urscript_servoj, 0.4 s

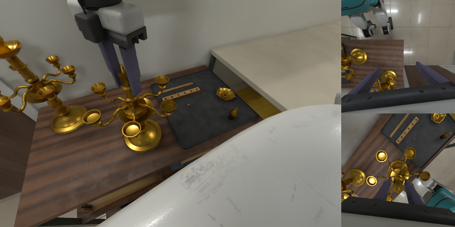R joints 142 20 -124 97 -43 77 122, 420 -92 252, 1 0 -100, -91 -42 0, 46. L joints 143 40 -123 87 -52 98 -142, 450 260 324, 0 0 -100, 0 100 0, 128. Torso joints 274. Base. Head -32 52. Camera 134 -40 476, 53 -33 -78, -53 -85 0
servoj([2.4702, 0.3451, -2.1722, 1.6968, -0.7546, 1.3421, 2.1261]) # right
rq_move(163) # right
servoj([2.5017, 0.7036, -2.1508, 1.5251, -0.9123, 1.7052, -2.4796]) # left
rq_move(0) # left
set_torso([0.274])
set_base([0.000, 0.000, 0.0000])
set_head([-0.5585, 0.9005])

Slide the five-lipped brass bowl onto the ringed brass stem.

servoj([2.4931, 0.3438, -2.1526, 1.6576, -0.7304, 1.3960, 2.1122]) # right
servoj([2.5027, 0.7045, -2.1508, 1.5266, -0.9124, 1.7051, -2.4790]) # left
set_base([0.000, 0.000, -0.0001])
set_head([-0.5568, 0.9005])
